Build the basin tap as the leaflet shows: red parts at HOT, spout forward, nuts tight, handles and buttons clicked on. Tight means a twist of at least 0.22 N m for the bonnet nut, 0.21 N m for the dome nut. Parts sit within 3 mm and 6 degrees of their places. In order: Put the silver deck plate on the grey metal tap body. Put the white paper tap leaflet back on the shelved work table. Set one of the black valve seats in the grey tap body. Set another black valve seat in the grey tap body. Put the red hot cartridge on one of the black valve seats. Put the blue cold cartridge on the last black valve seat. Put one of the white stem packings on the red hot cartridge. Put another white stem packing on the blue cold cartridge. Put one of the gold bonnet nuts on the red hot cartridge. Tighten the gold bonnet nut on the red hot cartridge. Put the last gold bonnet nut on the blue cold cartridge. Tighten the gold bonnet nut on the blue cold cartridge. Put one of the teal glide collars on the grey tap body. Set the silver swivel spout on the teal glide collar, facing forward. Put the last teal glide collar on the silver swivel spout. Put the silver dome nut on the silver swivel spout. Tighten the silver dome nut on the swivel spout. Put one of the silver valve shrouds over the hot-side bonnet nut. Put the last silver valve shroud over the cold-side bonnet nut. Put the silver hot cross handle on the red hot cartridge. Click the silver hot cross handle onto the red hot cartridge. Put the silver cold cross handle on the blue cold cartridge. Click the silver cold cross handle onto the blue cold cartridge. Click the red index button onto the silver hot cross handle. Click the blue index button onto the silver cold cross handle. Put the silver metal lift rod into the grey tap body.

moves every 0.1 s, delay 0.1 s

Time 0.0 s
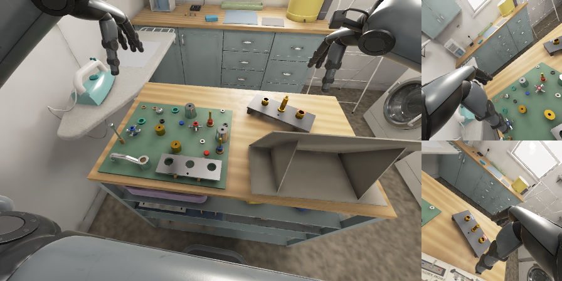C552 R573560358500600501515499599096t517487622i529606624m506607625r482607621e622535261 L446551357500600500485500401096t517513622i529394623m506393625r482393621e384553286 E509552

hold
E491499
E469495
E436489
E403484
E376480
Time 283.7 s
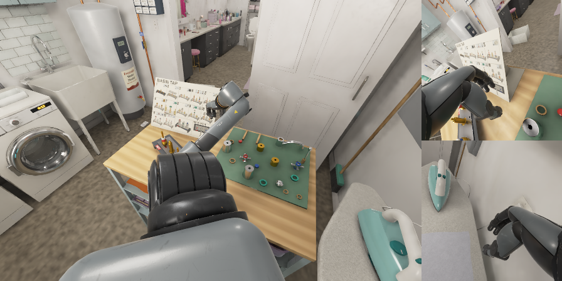C542 R630608200500600500592500540034t517521623i526572625m506572625r485572621e551601134 L508617424501600507557505418047t517484624i527420625m506420625r487460566e470605331 E577543

L556513512500506501500r500500501e534493515
L557514505500507501500i500501500e534495511
L557514495499507500500e531499505
L556514485499507500500e528502501
L554514478499507501500
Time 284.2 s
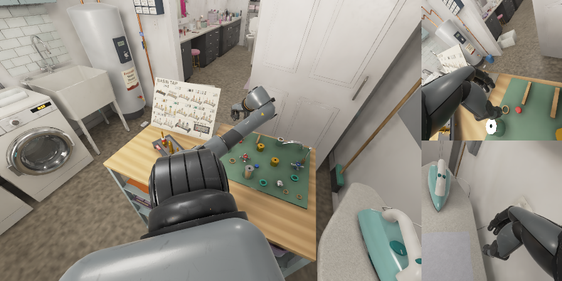C542 R630608200500600500592500540034t517521623i526572625m506572625r485572621e550601134 L538625427500600505547504412047t517485624i526421625m506421625r487460567e489602339 E577543

L551514475499507501500
L546516476499506500500
L540518479500505500500
L527523486500503500500
L514526493
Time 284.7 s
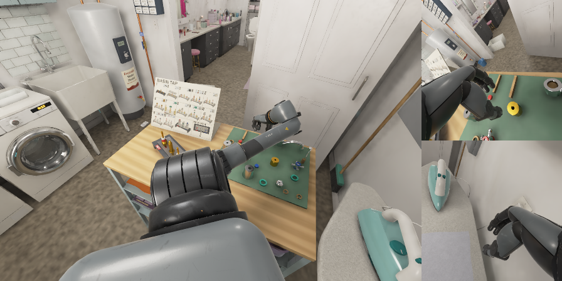C542 R630608200500600500592500540034t517521623i526572625m506572625r485572621e551601134 L563634416499600504537504407047t517485624i526421625m506421625r487460567e502604337 E577543

L505524497
L501517499
L500509500
hold
hold
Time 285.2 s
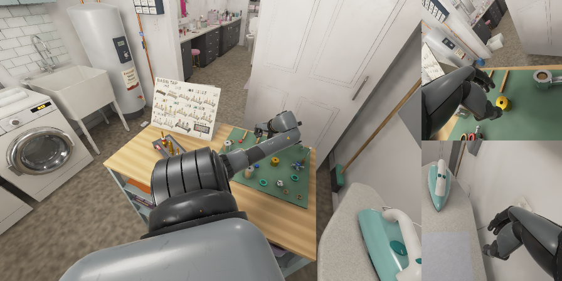C542 R630608200500600500592500540034t517521623i526572625m506572625r485572621e551601134 L565643414499600504537504407047t517485624i526421625m506421625r487460567e505606334 E577543

hold
hold
L500500500500501500500e504503495
L500500499e511507488
L501500499e516509483
L501500499500500500500e517508484
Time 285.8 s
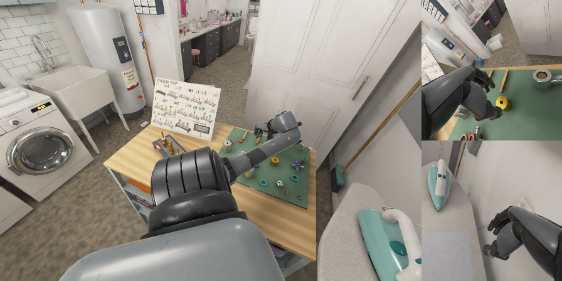C542 R630608200500600500592500540034t517521623i526572625m506572625r485572621e551601134 L565643414499600504537504407047t517485624i526421625m506421625r487460567e507607332 E577543

Le510505491
hold
hold
hold
hold
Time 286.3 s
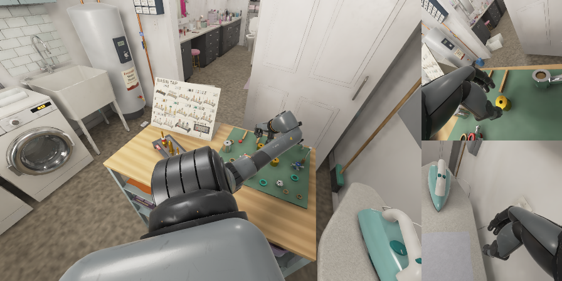C542 R630608200500600500592500540034t517521623i526572625m506572625r485572621e551601134 L565643414499600504537504407047t517485624i526421625m506421625r487460567e511609327 E577543

L500504499m500501500
L500509499t500495499i500502499m500503499r500500499
L500516499t500498500i500502500m500502500
L500520500499500500500t500496500i500502500m500502500
L500521500t500501500m500500501
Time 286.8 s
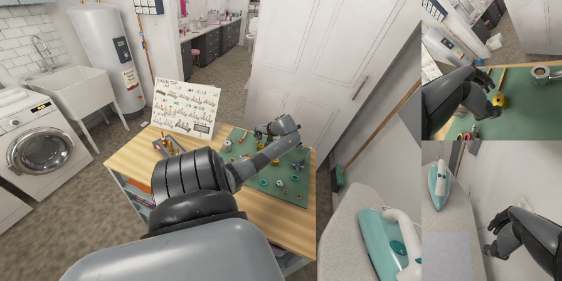C542 R630608200500600500592500540034t517521623i526572625m506572625r485572621e551601134 L565648414499600504537504407043t517483623i526423624m506423624r487460566e511610327 E577543

L501518500m500499500r500500501
L501513500m500499500
L500508500
hold
L499501499m500501500
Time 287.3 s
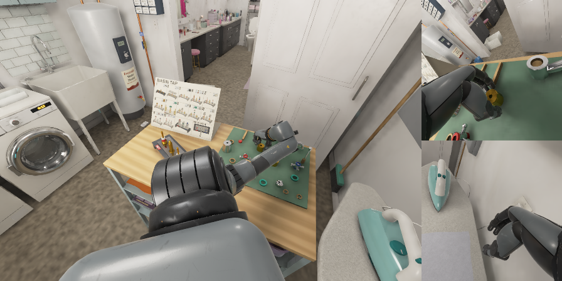C542 R630608200500600500592500540034t517521623i526572625m506572625r485572621e551601134 L565655414499600503537503407044t517483623i526424625m506423625r487460567e511610326 E577543

hold
L500500500
Lt500497500i500503500m500503500
Lt500495500i500505500m500505500
Lm500505500
Lt500496500i500505500m500505500
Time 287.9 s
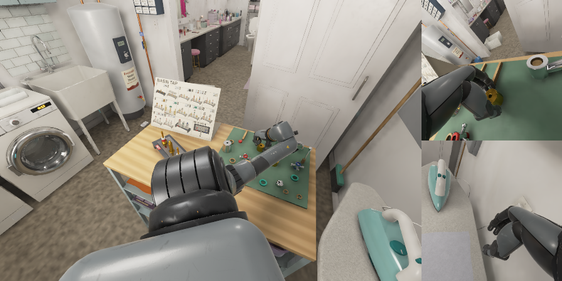C542 R630608200500600500592500540034t517521623i526572625m506572625r485572621e551601134 L565656414499600503537503407037t517481623i526427625m506427625r487460567e511610326 E577543

Lt500496500i500505500m500506500
Li500505500m500506500
Lt500501500i500501500m500501499
Lt500494499i500502499m500502498r500500499
Lt501487498i500504499m500505498r500500497
Lt501483496i500507498m500507497
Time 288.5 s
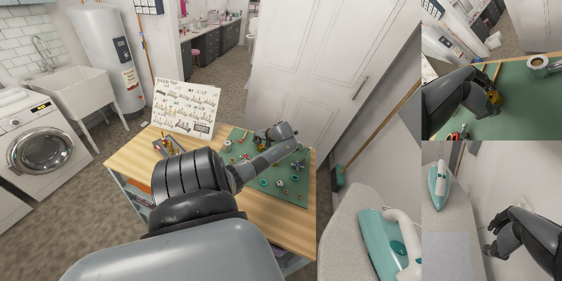C542 R630608200500600500592500540034t517521623i526572625m506572625r485572621e551601134 L565655414499600503537503407031t517479624i526431625m506431625r487460567e511610326 E577543

Lm500507498r500500497
L500497500t501484496i499509498m500509497r500500497
L500494500m500509498r500500497
L500489500r500500497
L500486500r500500497
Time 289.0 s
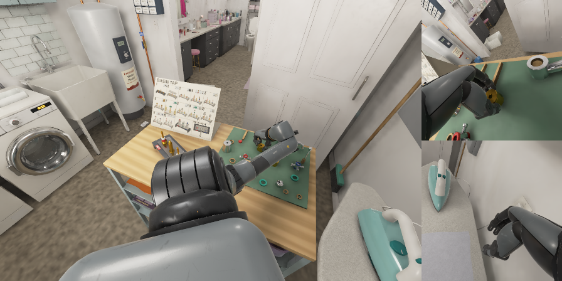C542 R630608200500600500592500540034t517521623i526572625m506572625r485572621e551601134 L565655414499600503537503407028t517476623i525431624m506431624r487460562e511610326 E577543

L500487500
L500491500r500499497
hold
hold
Lr500499499
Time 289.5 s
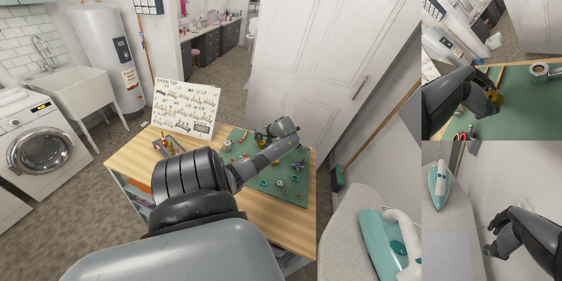C542 R630608200500600500592500540034t517521623i526572625m506572625r485572621e551601134 L565650414499600503537503407028t516477623i525432624m506431625r487459558e511610326 E577543

L499499500
L499498500
L499494500
L496489500500499500500
L483486500500496500500
L468487500500491500500
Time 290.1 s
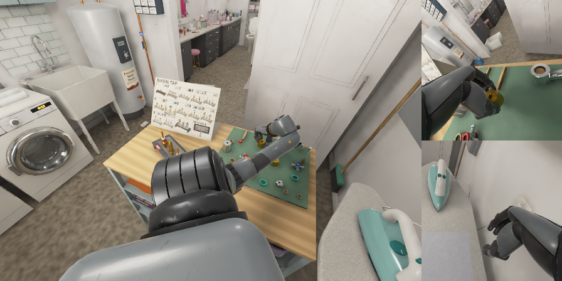C542 R630608200500600500592500540034t517521623i526572625m506572625r485572621e551601134 L565647414499600503537503407028t516477623i525432624m506431625r487458557e511610327 E577543

L454488501500487500500
L446488502500485500500
L442488502499484501500
L442489501499484501500e476504498
L442489501500484501500e476502499
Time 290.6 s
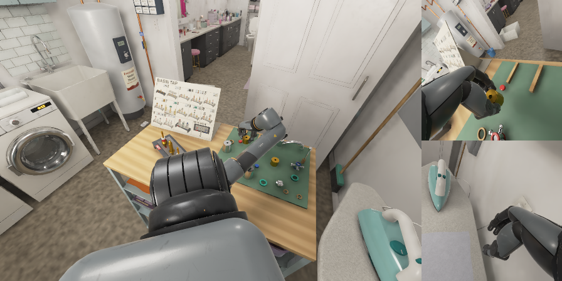C542 R630608200500600500592500540034t517521623i526572625m506572625r485572621e551601134 L540640415499600503558503418028t516477623i525432624m506431625r487458557e501613325 E577543

L442488502500484501500
L442488502499484501500
L443489501499484501500
L442489501500483501500t503485496i499508498r500499499
L442488502500483501500
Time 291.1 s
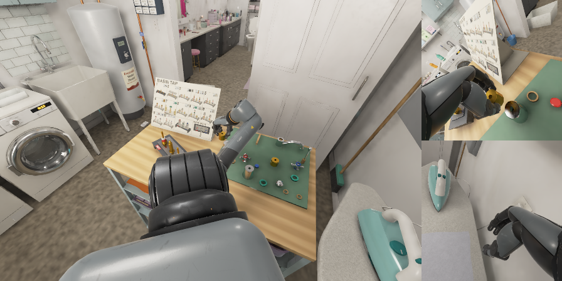C542 R630608200500600500592500540034t517521623i526572625m506572625r485572621e551601134 L509634415498600502579503439028t516477623i525432624m506431625r487458557e489614324 E577543

L442488502499484501500e481496504
L442488501499484501500e481495505
L443488502500484500500e483494505
L443488502500484501500e484492506
L442488501500484501500e484491508
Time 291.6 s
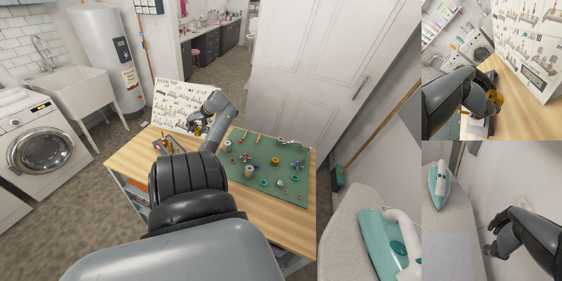C542 R630608200500600500592500540034t517521623i526572625m506572625r485572621e551601134 L477627416497600501594503466028t518477623i525432624m506432625r486457556e480612325 E577543

L443488501500484501500t500484496e484490509
L442488502500484501500e484487511
L444489502500484501500e485485512
L450491501500486501500
L460495500500489500500
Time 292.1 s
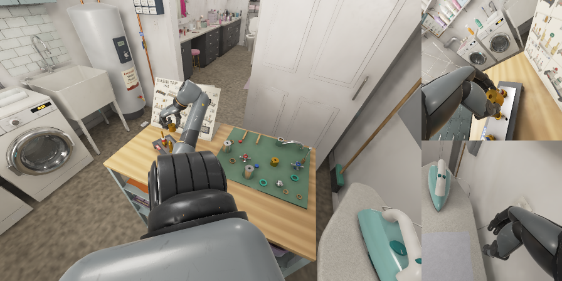C542 R630608200500600500592500540034t517521623i526572625m506572625r485572621e551601134 L446621417496600500600504496028t517477623i525432624m506432625r486457556e471606331 E577543

L476502500500494500500
L492507500500498501500
L499506500
hold
hold
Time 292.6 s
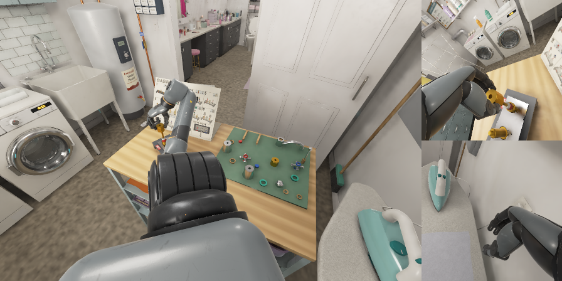C542 R630608200500600500592500540034t517521623i526572625m506572625r485572621e551601134 L434622417496600500600504506028t517477623i525432624m506432625r486457556e469603333 E577543

hold
L500506500
L501513500
L501517500
L501517500500500501500
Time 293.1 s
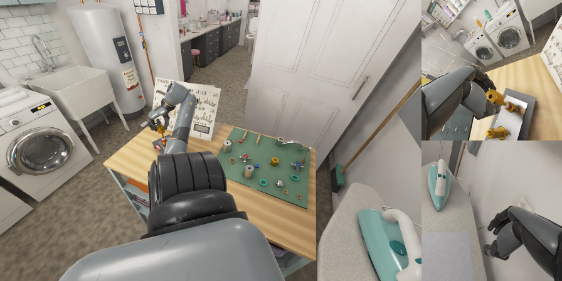C542 R630608200500600500592500540034t517521623i526572625m506572625r485572621e551601134 L434625417496600500600504506028t517477623i525432624m506432625r486457556e469604332 E577543

L500515500
L500513499
L500514499
L500518499
L500517500
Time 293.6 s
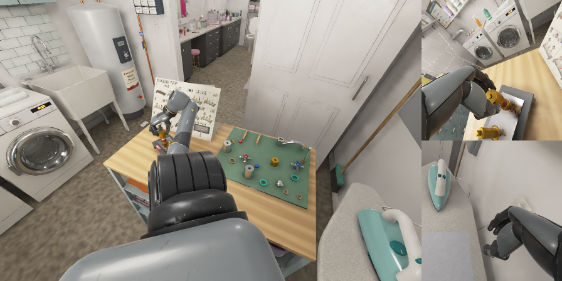C542 R630608200500600500592500540034t517521623i526572625m506572625r485572621e551601134 L434633417495600500600505506028t517477623i525432624m506432625r486457556e470606330 E577543

L501512500
L500507499
L500504499
hold
hold
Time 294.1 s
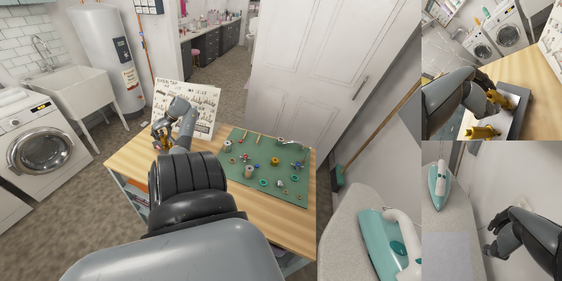C542 R630608200500600500592500540034t517521623i526572625m506572625r485572621e551601134 L434640417495600500600505506028t517477623i525432624m506432625r486457556e471607329 E577543

L500501500500513500500
L500500500500527500500e480510476
L500500499500540500500
L500500499500550500500
L500500499500555499500
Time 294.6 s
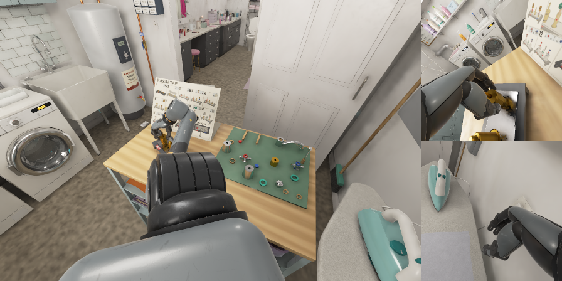C542 R630608200500600500592500540034t517521623i526572625m506572625r485572621e550601134 L435640417494600501596506471028t517477623i525432624m506432625r486457556e464610320 E577543

L500500499500555499500e460493462
L500500499500555500500
L500500498500555500500
L500500498500555499500
L499500498500556499500
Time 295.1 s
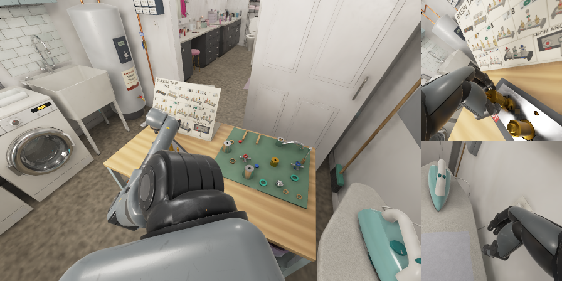C542 R630608200500600500592500540034t517521623i526572625m506572625r485572621e551601134 L436640417493600503525505403028t517477623i525432624m506432625r486457556e444606302 E577543

L499500498500554499500
L499500498499553499500
L498500498499554499500t502485497
L499500498500554499500
L500500499500546499500
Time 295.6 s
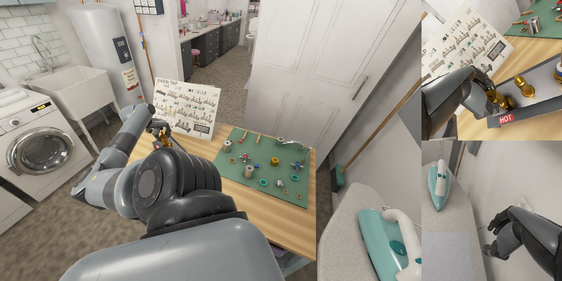C542 R630608200500600500592500540034t517521623i526572625m506572625r485572621e551601134 L435641416496600505431501427028t517476623i526431624m506431625r486457556e431588311 E577543

L500499499499535499500
L500499499499520499500
L500499499500507500500
L500499498
hold
